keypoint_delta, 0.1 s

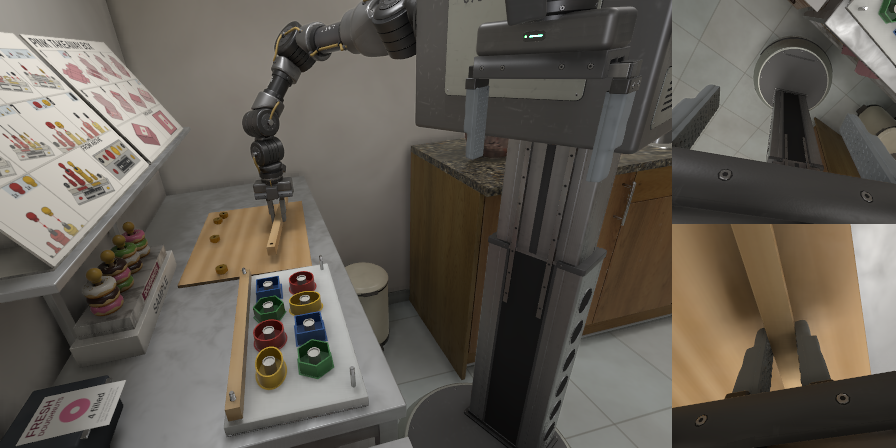R -214 452 1004, 0 100 0, 100 0 3, 21. L 184 111 350, 0 100 0, -61 0 79, 110. Base. Camera 506, -4 44 90, 100 8 0

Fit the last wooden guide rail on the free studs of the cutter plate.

R503468491520500500478500499 L501500500499500499499500499 B500500500
